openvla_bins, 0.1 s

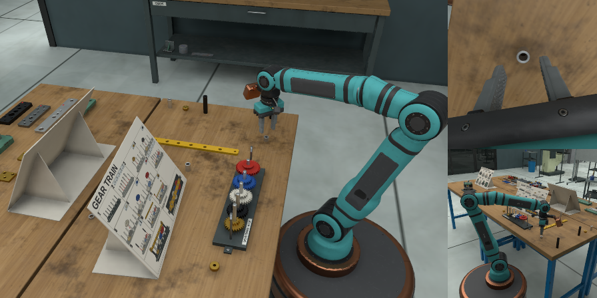R 174 -84 1623, 0 80 60, -89 27 -36, 44. Base. Camera 1818, 0 -80 -60

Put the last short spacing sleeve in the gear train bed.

128 133 132 128 128 128 101 128 128 128
